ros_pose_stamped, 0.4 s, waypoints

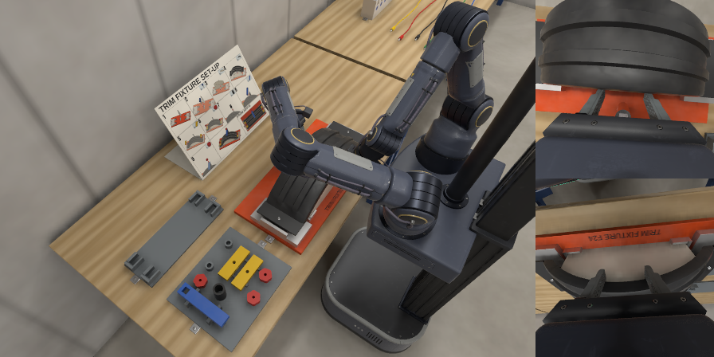R 294 117 118, 41 -1 -91, 1 100 0, 70. L 460 118 121, -41 -1 -91, 0 100 -1, 70. Base. Camera 66 834 1046, 35 -48 -80, -81 -58 -1
right_pose: {position: {x: 0.2945, y: 0.1167, z: 0.1184}, orientation: {x: 0.003, y: 0.977, z: -0.003, w: 0.211}}
right_gripper: {position: 0.0701}
left_pose: {position: {x: 0.4598, y: 0.1184, z: 0.1211}, orientation: {x: 0.000, y: -0.978, z: 0.003, w: 0.210}}
left_gripper: {position: 0.0700}
base: {forward: 0.0000, left: 0.0000, turn_left: 0.000}

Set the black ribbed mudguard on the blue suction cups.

right_pose: {position: {x: 0.2930, y: 0.1175, z: 0.1179}, orientation: {x: 0.002, y: 0.976, z: -0.004, w: 0.217}}
right_gripper: {position: 0.0700}
left_pose: {position: {x: 0.4617, y: 0.1186, z: 0.1191}, orientation: {x: -0.001, y: -0.977, z: -0.001, w: 0.215}}
left_gripper: {position: 0.0698}
base: {forward: -0.0001, left: 0.0001, turn_left: 0.000}
